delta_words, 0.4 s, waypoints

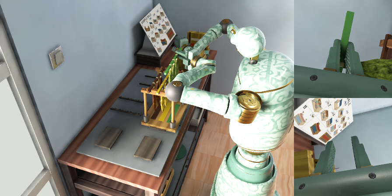R 157 847 1730, -36 0 93, 0 -100 0, 30. L 136 761 1397, -67 0 75, -1 100 -1, 11. Base. Camera 1156, -3 60 80, 100 5 0

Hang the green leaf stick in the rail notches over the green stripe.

R right 0 L right 3 down 93 tipaway 0 close 11 B500500500
